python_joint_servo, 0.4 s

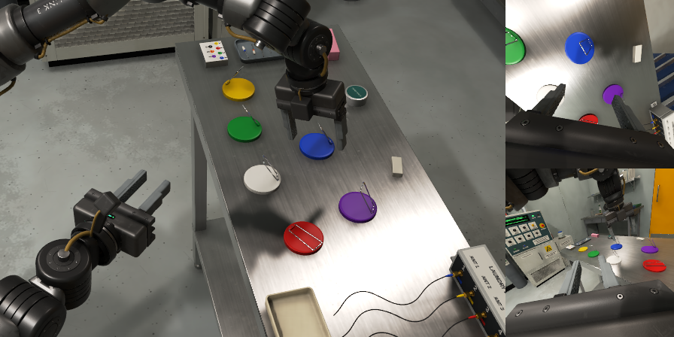R joints 84 4 -83 94 -12 2 -95, 473 260 158, -4 100 -8, 100 4 0, 33. L joints -48 141 32 63 -66 33 22, 622 552 101, 22 8 -97, 97 4 22, 86. Torso joints 556. Camera 922 -295 948, -31 61 -73, 87 50 5
right.servo_j([1.471, 0.067, -1.448, 1.639, -0.210, 0.027, -1.666])
right.gripper.move(0.033)
left.servo_j([-0.846, 2.461, 0.552, 1.098, -1.152, 0.572, 0.387])
left.gripper.move(0.086)
torso.move(0.556)

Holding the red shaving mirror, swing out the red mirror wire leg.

right.servo_j([1.471, 0.067, -1.449, 1.639, -0.209, 0.026, -1.667])
left.servo_j([-0.918, 2.453, 0.809, 1.140, -1.230, 0.472, 1.058])
